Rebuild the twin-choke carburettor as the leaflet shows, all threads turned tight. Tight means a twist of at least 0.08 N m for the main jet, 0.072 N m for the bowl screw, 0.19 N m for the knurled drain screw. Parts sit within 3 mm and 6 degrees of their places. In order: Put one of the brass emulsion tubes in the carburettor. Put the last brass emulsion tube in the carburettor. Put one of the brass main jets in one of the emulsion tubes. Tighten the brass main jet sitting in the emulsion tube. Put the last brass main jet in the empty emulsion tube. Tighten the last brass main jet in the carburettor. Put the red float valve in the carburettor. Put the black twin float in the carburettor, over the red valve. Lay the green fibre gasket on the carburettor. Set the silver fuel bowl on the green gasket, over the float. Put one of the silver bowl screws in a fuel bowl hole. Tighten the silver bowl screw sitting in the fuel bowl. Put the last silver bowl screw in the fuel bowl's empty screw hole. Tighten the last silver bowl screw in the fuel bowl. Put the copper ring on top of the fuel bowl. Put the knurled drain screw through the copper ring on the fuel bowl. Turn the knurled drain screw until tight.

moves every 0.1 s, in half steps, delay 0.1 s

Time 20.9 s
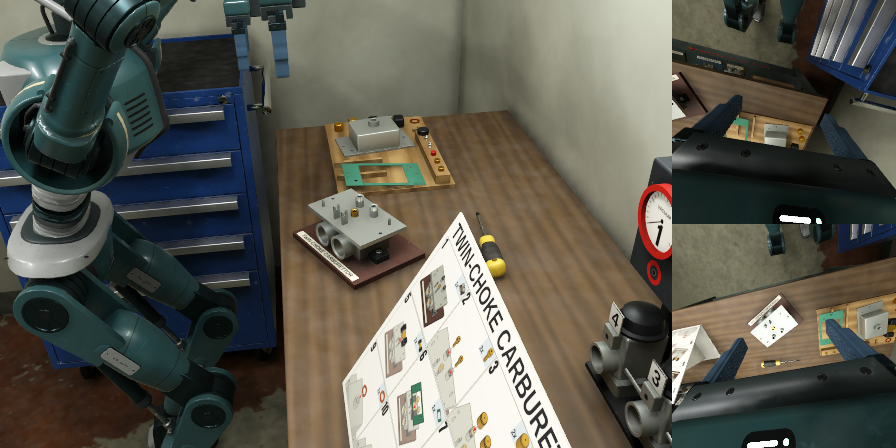C533 R474589502500600500491500600110e432548440 L448612575500600499492501600110e421570645

hold
R500494500 L500494500
R500482500e500482500 L500482500e500482500
R500466500e500464500 L500466500e500464500
R500452500e500454500 L500452500e500454500
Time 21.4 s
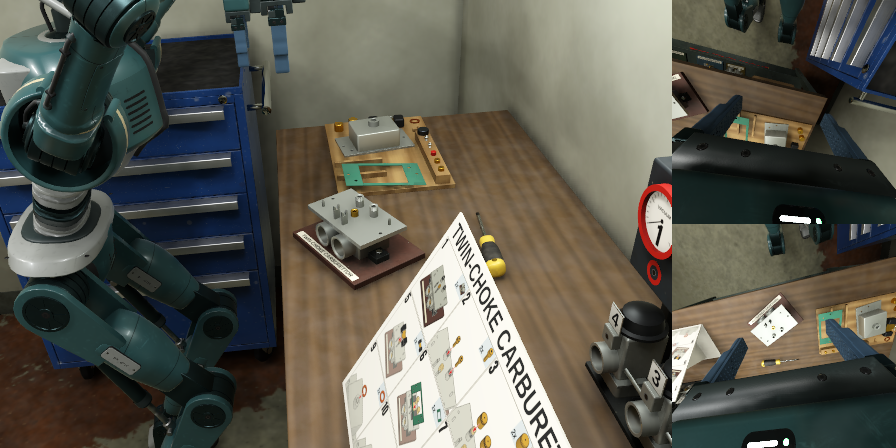C533 R474586502500600500491500600110e432547441 L448609575500600499492501600110e420569645

R500446500e500454502 L500446500e500454498
R500450500e500456502 L500450500e500454498
R500458500e500458500 L500458500e500458500
R500464500e500458498 L500464500e500460500
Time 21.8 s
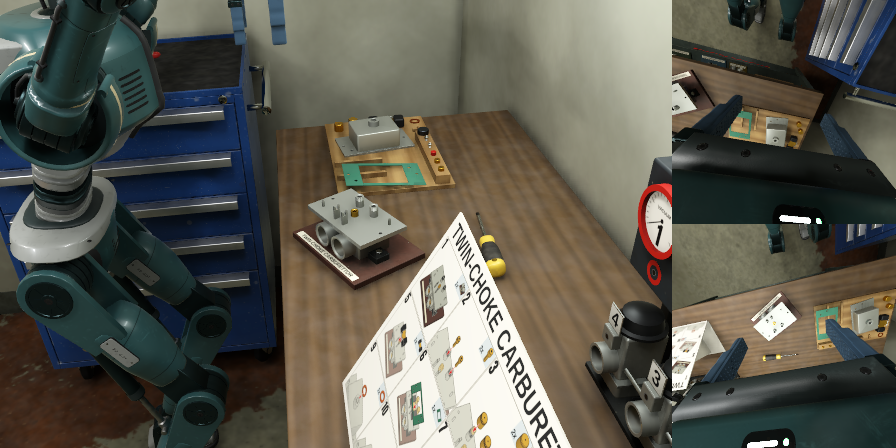C533 R474575502500600500491500600110e432537441 L448598575500600499492501600110e420559644

R500474500e500464496 L500474500e500464502
hold
hold
hold
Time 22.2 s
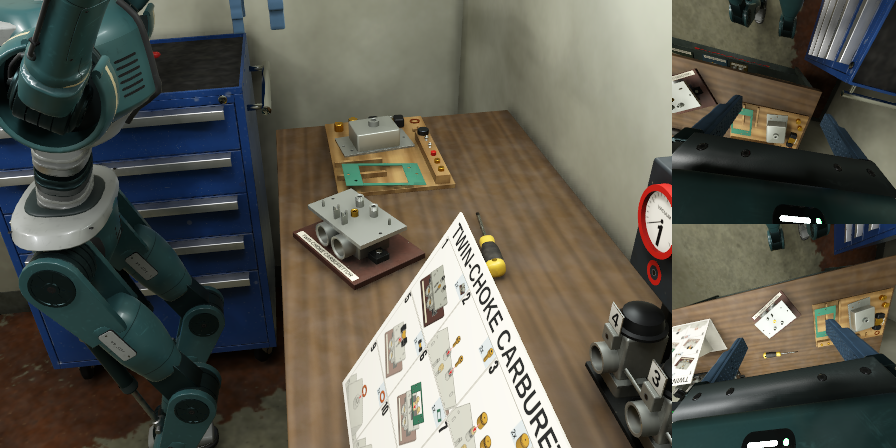C533 R473571502500600500491500600110e432530440 L448594575500600500492500600110e420552645

hold
hold
R500500500 B501500497
B503498487
B506494471
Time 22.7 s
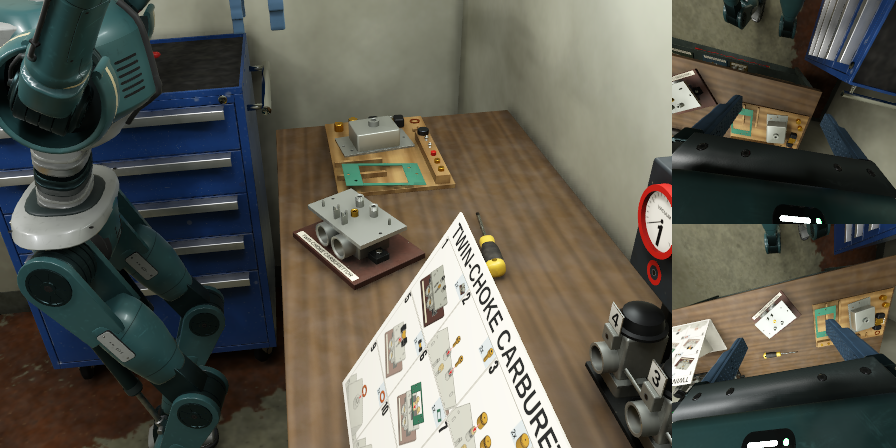C533 R474571502501600500491500600110e432530440 L448594575500600499492501600110e421552644

B509491454
B512489441
B513487434
B514487432
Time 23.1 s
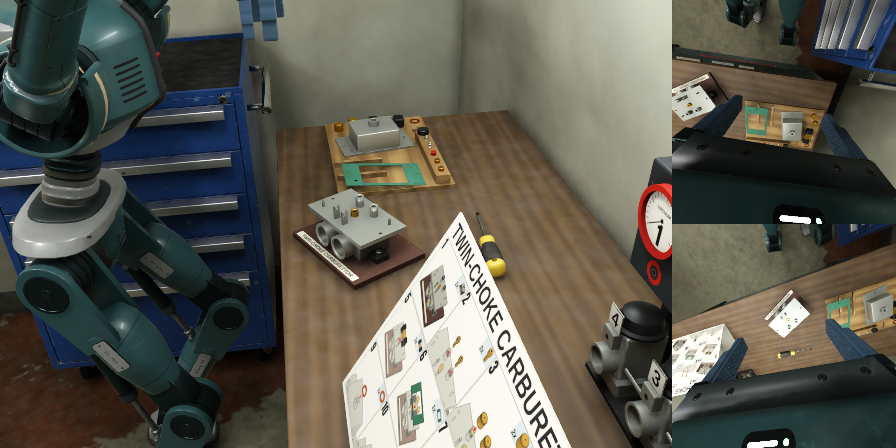C533 R473571484501600500506500600110e421530427 L459594560500600499507501600110e445552630

B513488435
B511489443
B509491454
B506494471
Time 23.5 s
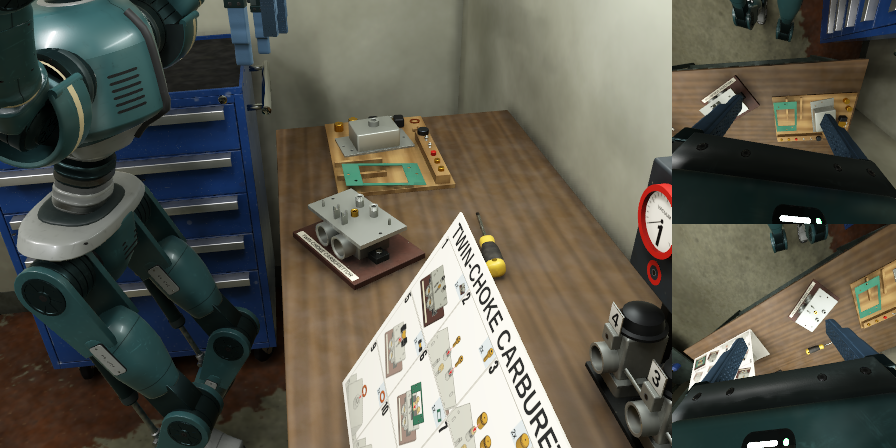C533 R469571463500600500523500597110e410531418 L468594541500600500524500597110e463552615

B502498488
hold
hold
hold
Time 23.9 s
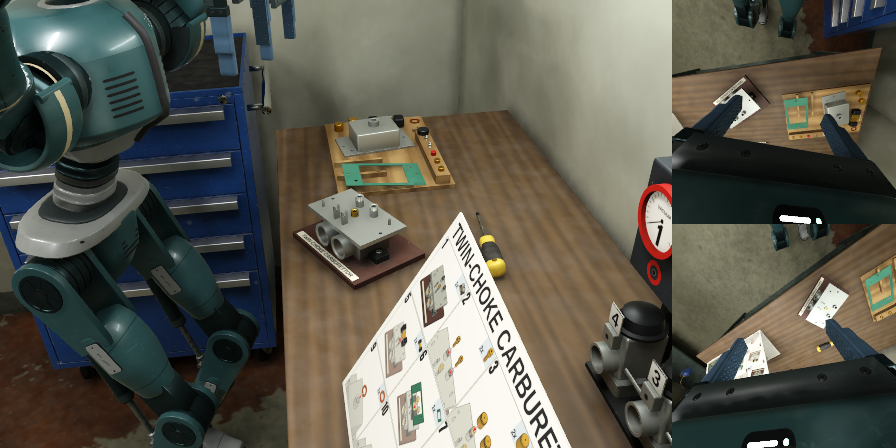C533 R467571457501600500528500596110e406531415 L470594534500600500529500596110e469552609

hold
E502500
E519502
E547504
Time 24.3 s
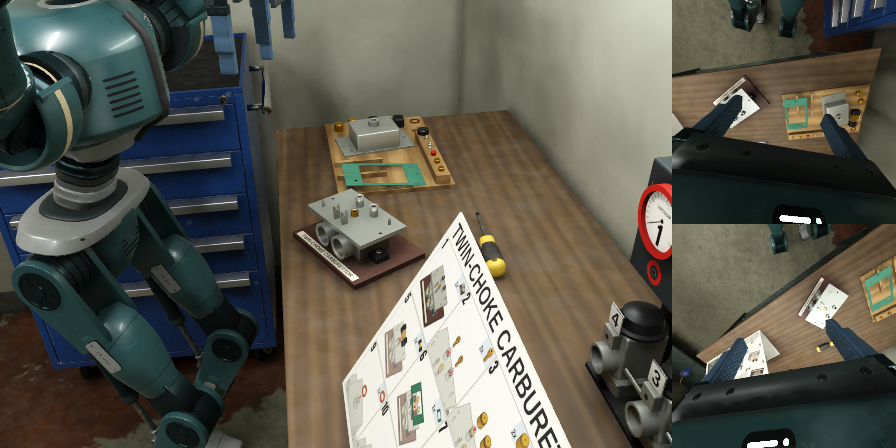C533 R467571457501600500528500596110e406530415 L470594535500600499529501596110e469552609

E576507
E591508
E585507
E558505
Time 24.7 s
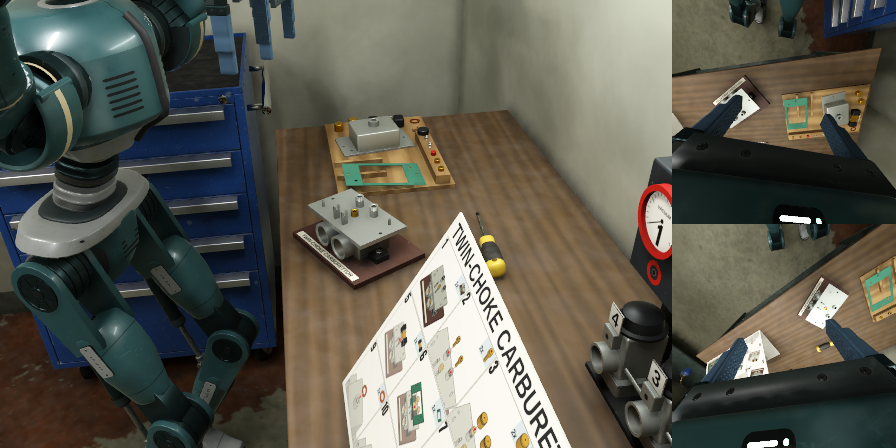C533 R467571457501600500528500596110e406530415 L470594535500600499529501596110e469552609

hold
hold
hold
hold
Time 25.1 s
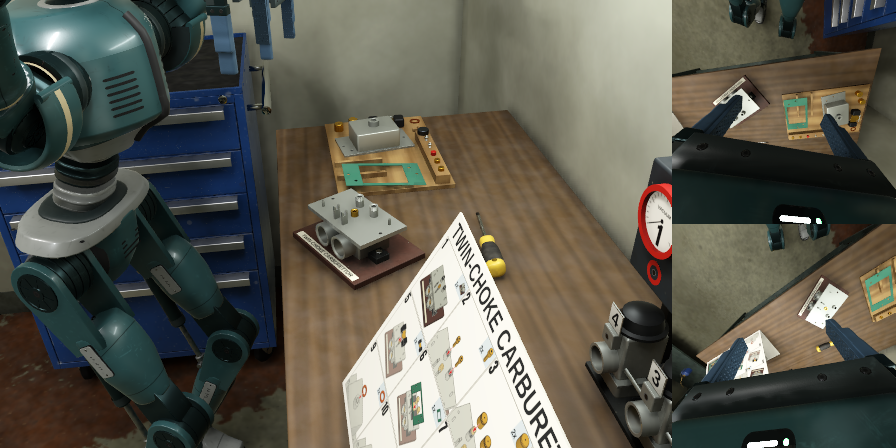C533 R467571457501600500528500596110e406530415 L470594535500600499529501596110e469552609

hold
hold
L519512519500494500500
L541524541500488500500
L560536560500484500500
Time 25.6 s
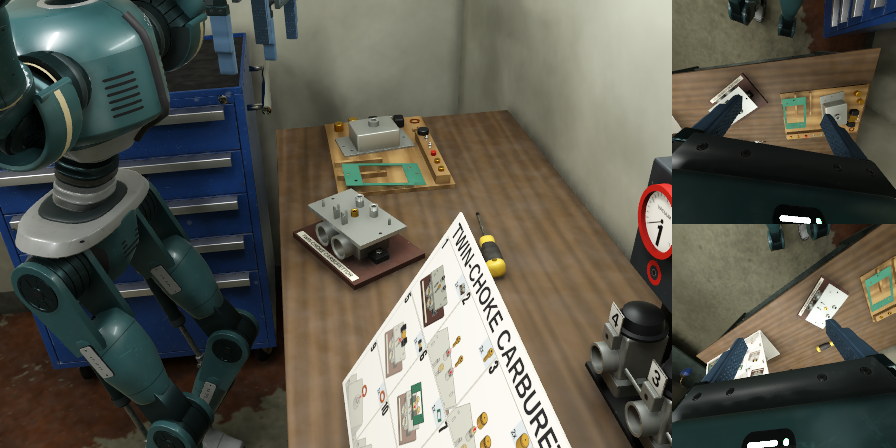C533 R467571457501600500528500596110e406530415 L472595537500600499526501597110e469553611

L570542571500482500500
L571544575502480500500e477544551
L571544575502480500500e475538544
L573544573502480500500e477536539
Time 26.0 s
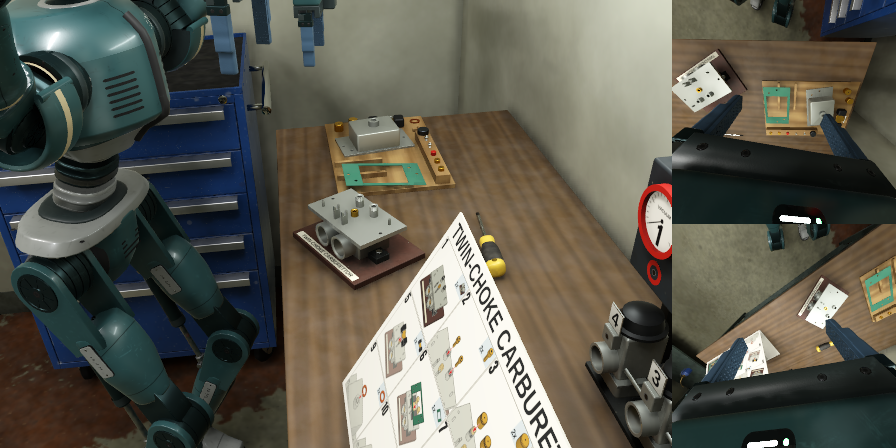C533 R467571457501600500528500596110e406531415 L487604552500600500513500599110e465563621

L573544573500480500500
L568542569500482500500
L560536562502484498500
L549528547502486498500
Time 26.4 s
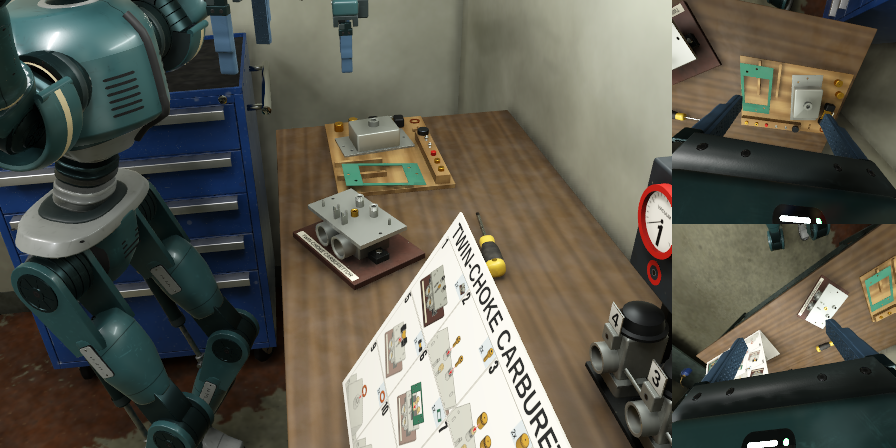C533 R467571457501600500528500596110e406530415 L502613567499600499499501600110e461571628

L534520532500490498500
L517508517
L506502506
hold
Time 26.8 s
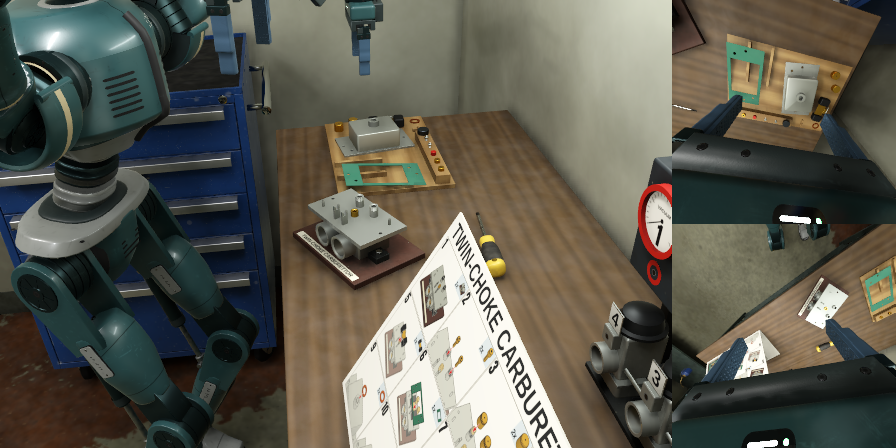C533 R467571457501600500528500596110e406530415 L508616573500600500493500600110e460574630

hold
hold
hold
L519516485500500500460
L538534468500500500460
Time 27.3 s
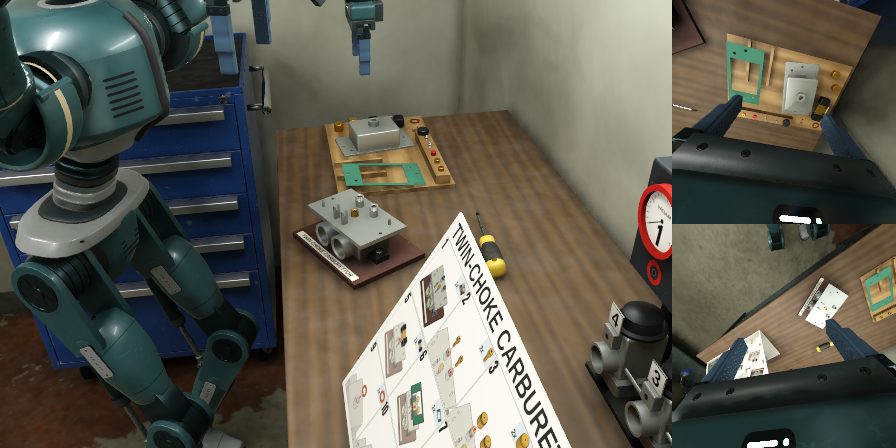C533 R467571457501600500528500596110e406530415 L508616573500600500493500600110e460573630

L555550455502500500460
L563558450502500500460e552494445
L566562446500500500460
L568562444500500498460
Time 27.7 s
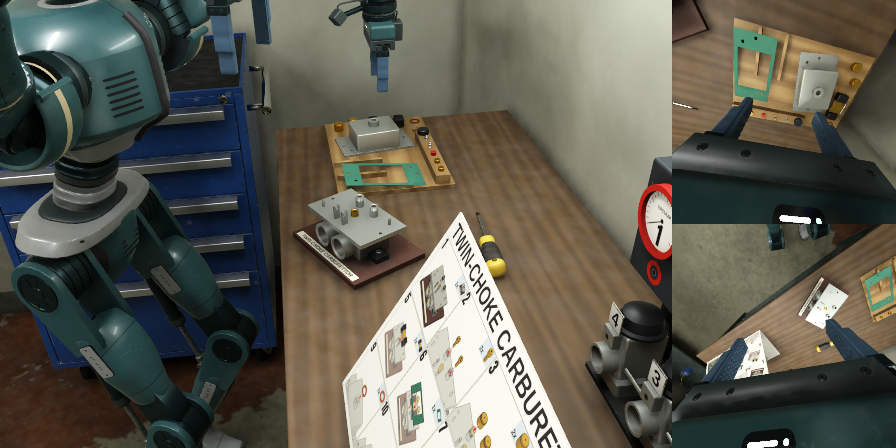C533 R467571457501600500528500596110e406530415 L518626564500600501493499600079e469573621

L568562444500500498460
L568560444500500498465
L568560446
L565560448
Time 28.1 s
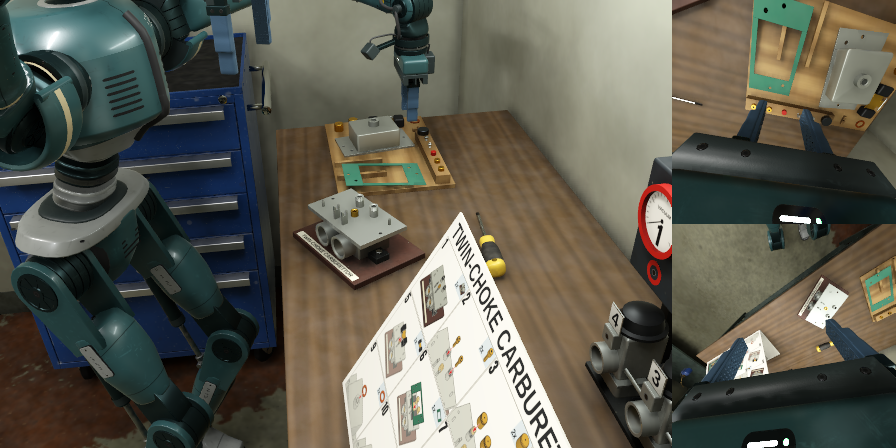C533 R467571457501600500528500596110e406530415 L533639552500600501493499600043e480576605

L557560454
L547556461
L530548476
L515538489
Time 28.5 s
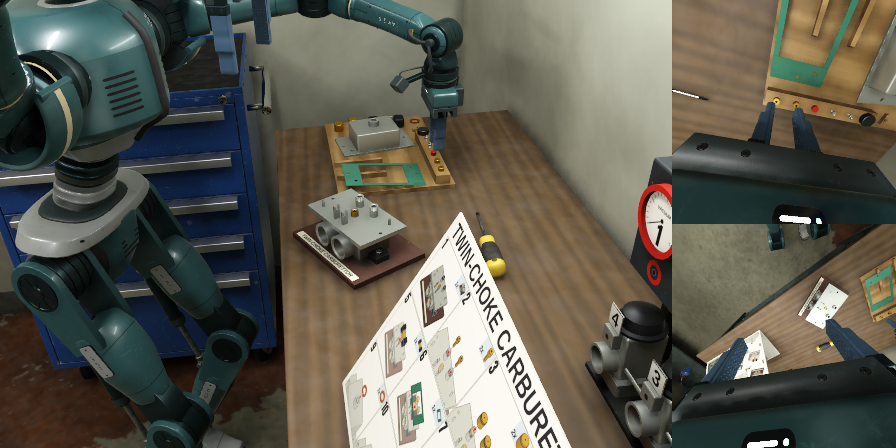C533 R467571457501600500528500596110e406530415 L545652542499600501493499600026e487584589

L506522498
hold
hold
hold
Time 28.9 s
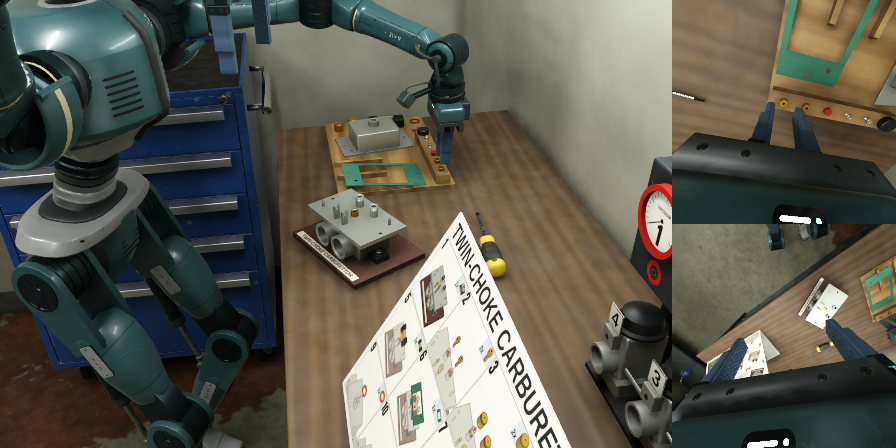C533 R467571457501600500528500596110e406530415 L546657540500600500493500600026e488587585

hold
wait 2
L498514498
L496526498
L496530500
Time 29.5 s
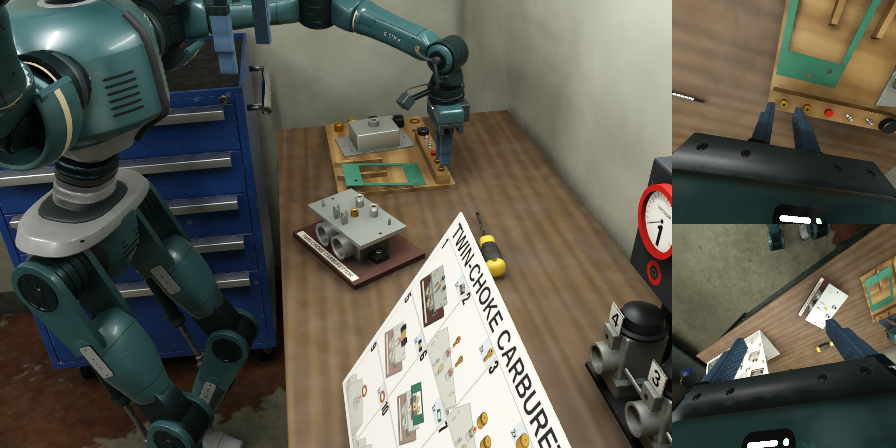C533 R467571457501600500528500596110e406530415 L546659540500600500493500600026e488587585

L498524500
L500514500
L500504500
hold
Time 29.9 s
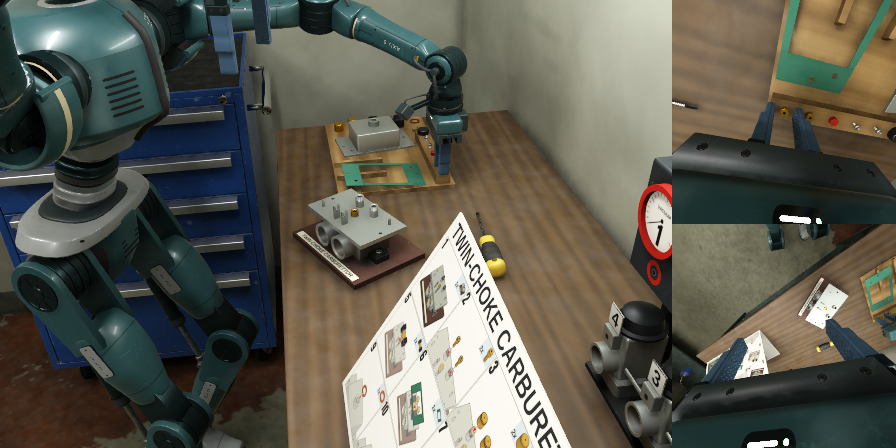C533 R467571457501600500528500596110e406530415 L546663540500600500493500600026e488590585

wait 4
L500500500500500500495
hold
L500500500500500500495
hold
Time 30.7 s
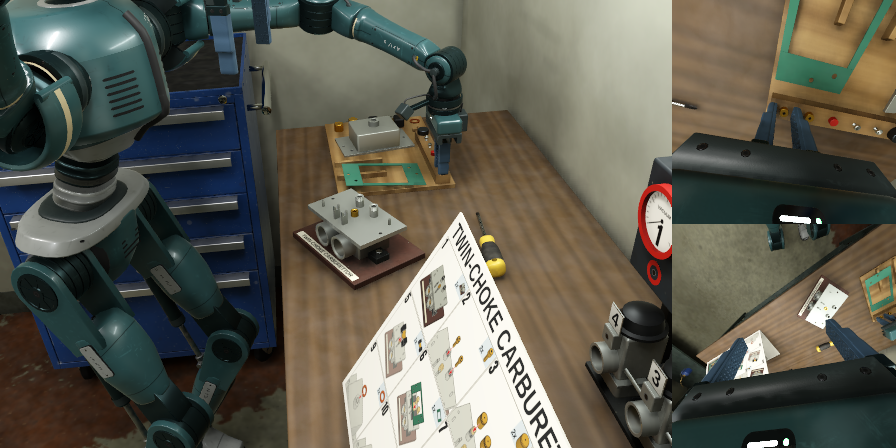C533 R467571457501600500528500596110e406530415 L546663540500600500493500600021e488590585

L500500500500500500495
hold
L500500500500500500497
hold
L500500500500500500497
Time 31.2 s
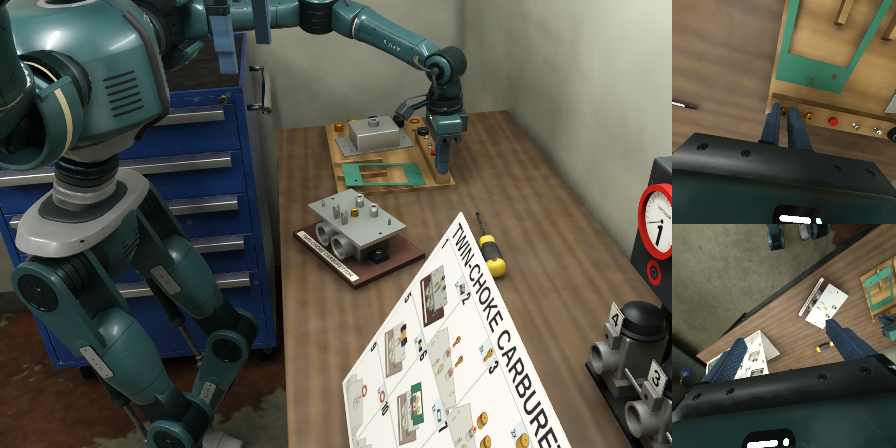C533 R467571457501600500528500596110e406530415 L546663540500600500493500600011e488590585

L500500500500500500497
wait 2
L500474498
L498446496
L489424487500494500500e497456508
L476418474500490500500e495448508
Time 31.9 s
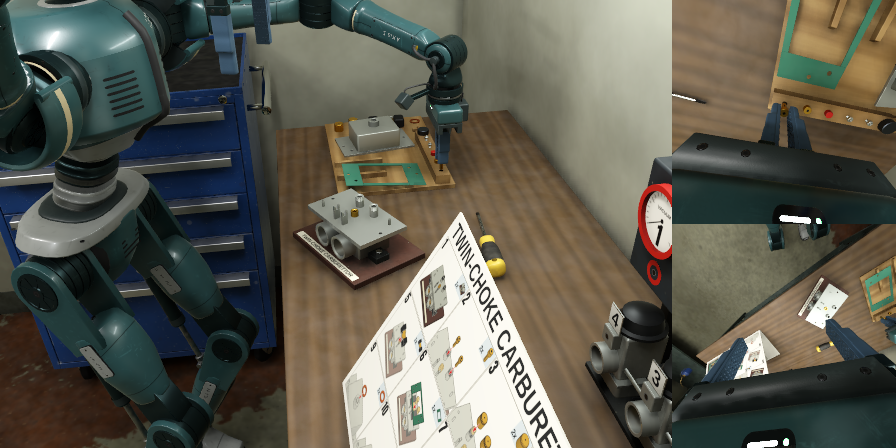C533 R467571457500600500528500596110e406530415 L545656540500600500492500600011e488587586

L459428457500484500500
L446446440500478500497
L438460432500476502500
L437464428500478500500
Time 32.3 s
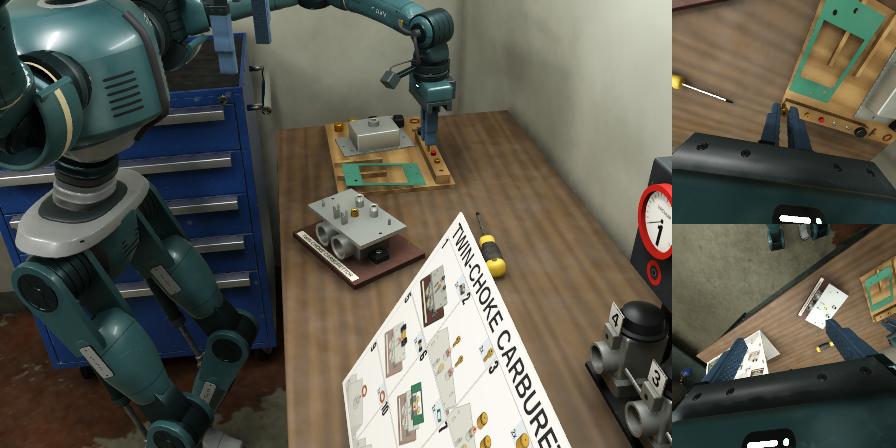C533 R467571457500600500528500596110e406530415 L536642529500600500479500598011e487578587

L436466430500478500500
L434466430498480500500
L435464428498480500500
L433464426500482500500e499470458
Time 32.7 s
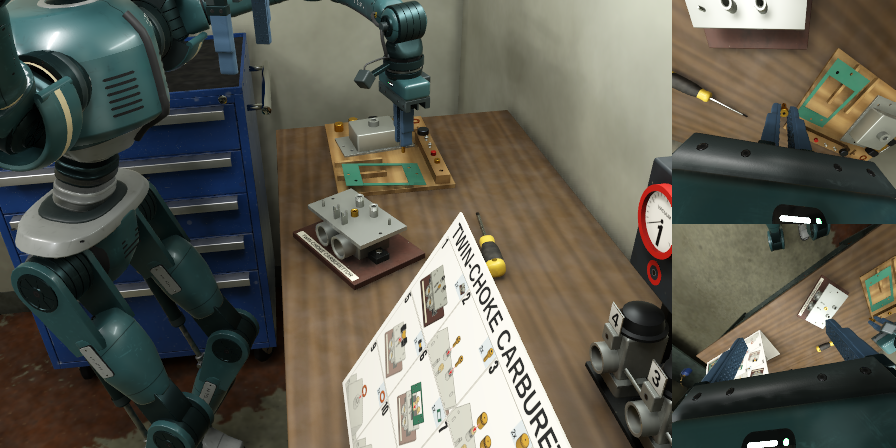C533 R467571457500600500528500596110e406530415 L522634515500600500464500593011e487572582

L435464428500482500500e497468454
L436468432500482502500e495472454
L442474436500482500500
L449486445500486500500
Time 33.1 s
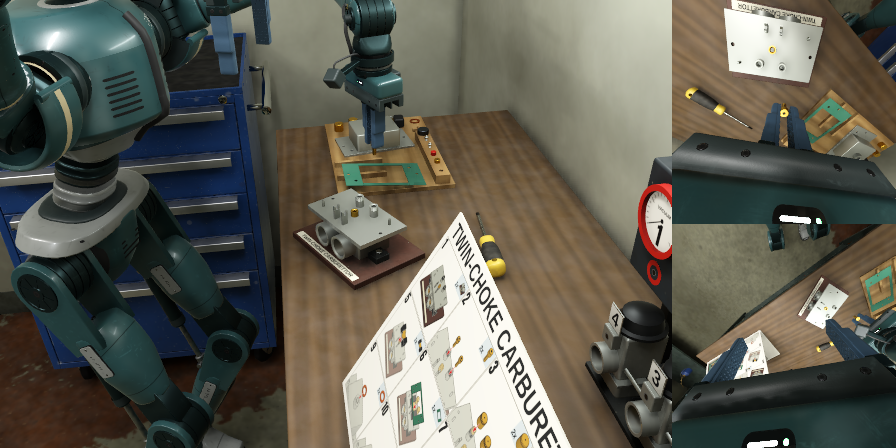C533 R467571457500600500528500596110e406531415 L506626498500600500450500587011e486565571

L466506464500492500500
L487522485498496500500
L498520496
hold
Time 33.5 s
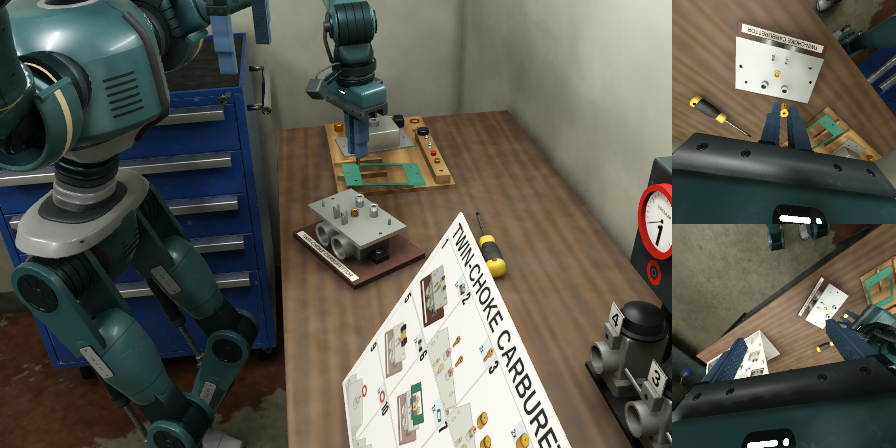C533 R467571457501600500528500596110e406531415 L501629493500600500447500585011e486565567

L500500500
hold
hold
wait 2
L500518502
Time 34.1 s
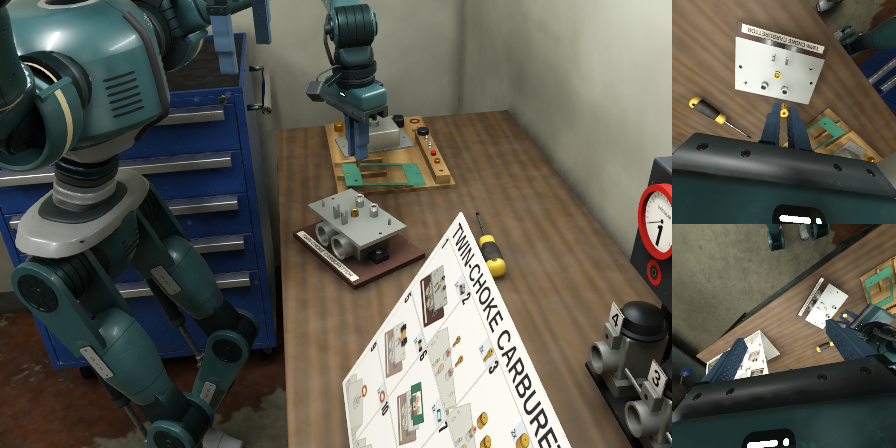C533 R467571457501600500528500596110e406531415 L501629493500600500447500585011e486566567

L502536502
L502546504
L500542502
L500536502
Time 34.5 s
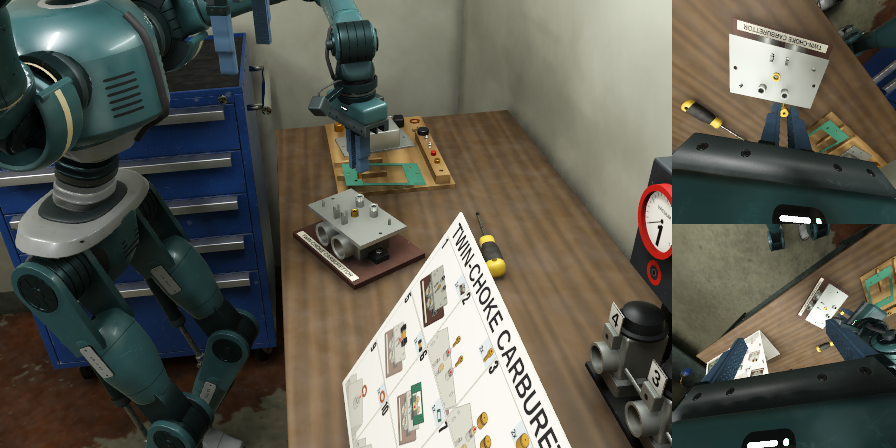C533 R467571457501600500528500596110e406531415 L502637494500600500447500585011e487570567

L500526502
L500514502
hold
hold
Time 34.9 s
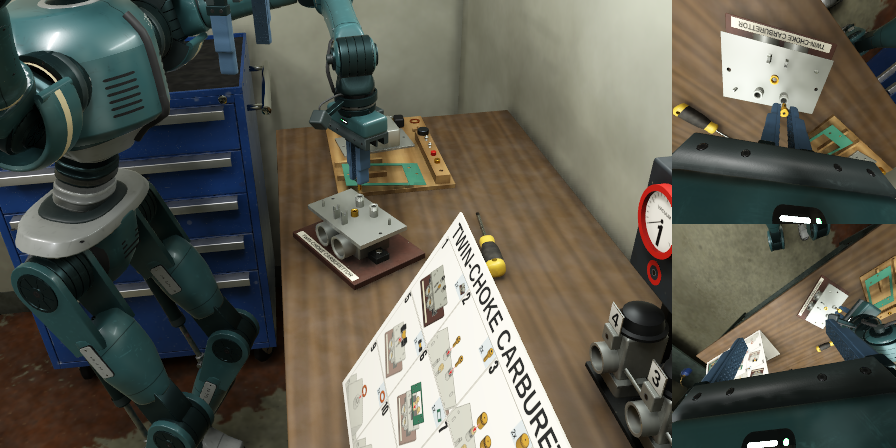C533 R467571457501600500528500596110e406531415 L502641494500600500447500585011e488572567

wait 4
L500512498502500500500
L500524498
L498528498
L498522500
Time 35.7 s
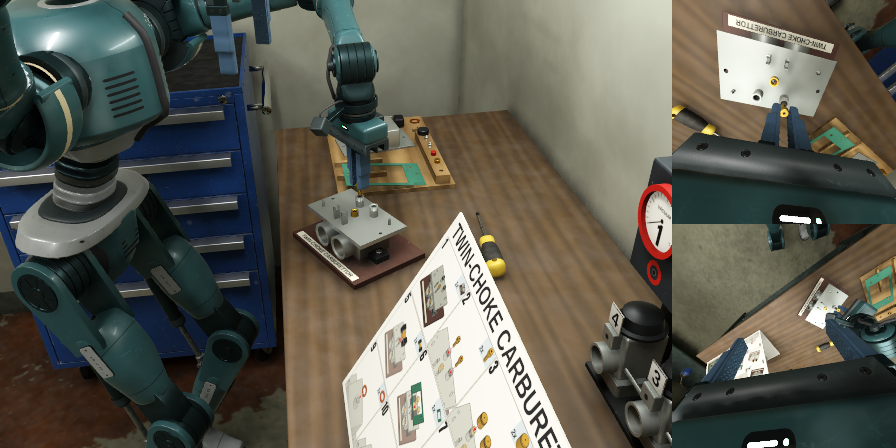C533 R467571457501600500528500596110e406531415 L502644494500600501447499585011e488573566

L500520500
L500520500
L500514500
hold
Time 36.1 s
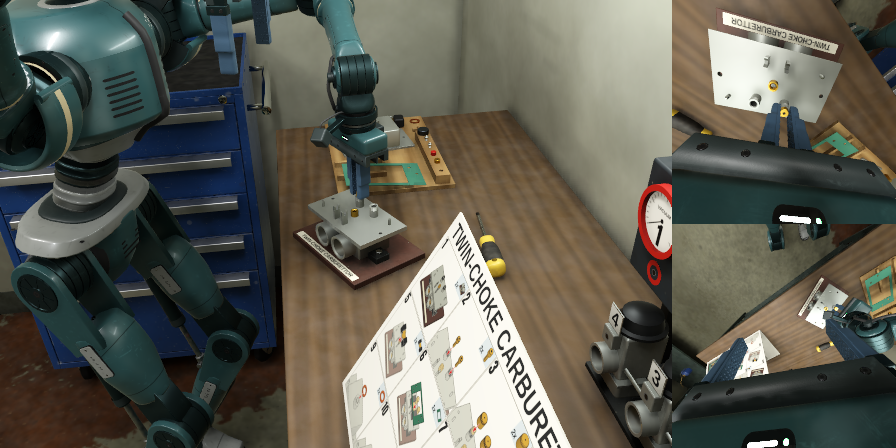C533 R467571457501600500528500596110e406531415 L501648494500600500447500585011e488575566

hold
L500502500500500500511
hold
hold
hold
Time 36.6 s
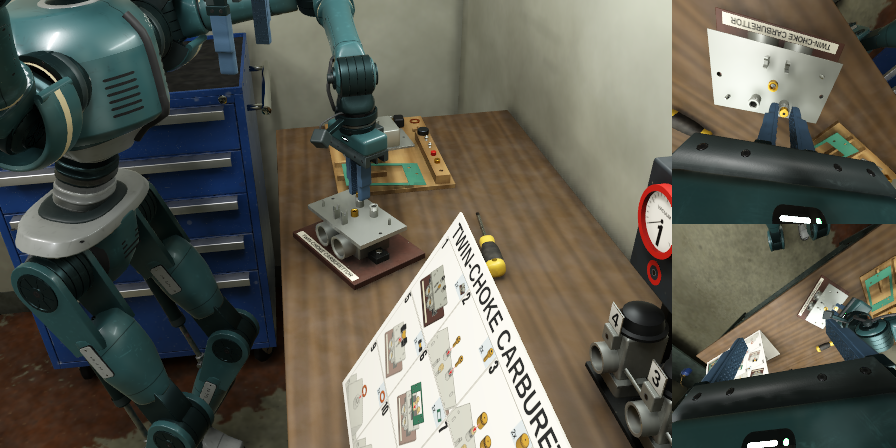C533 R467571457501600500528500596110e406531415 L501648494500600500447500585021e488575566

hold
hold
L500474500
L504450504500498500500
L522448529500492500500
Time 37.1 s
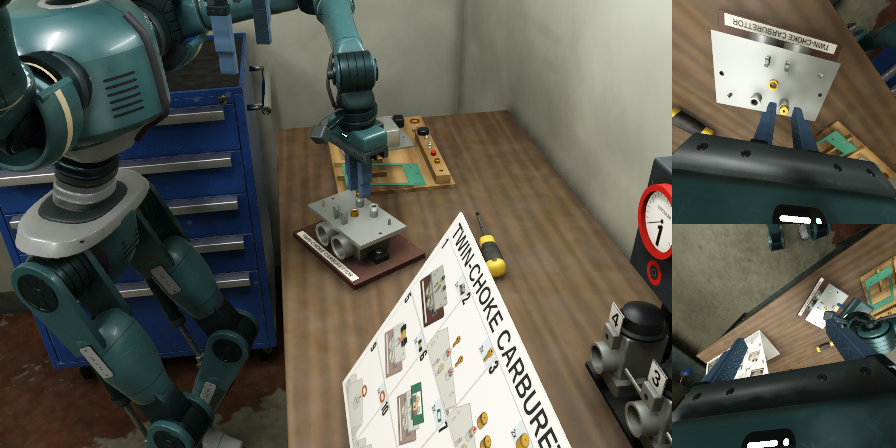C533 R467571457500600500528500596110e406531415 L502645494500600500447500585022e488575566

L543462555500484502500e497480544
L555490572500480502500e497490554
L559510578500478500504
L559522578500478500500
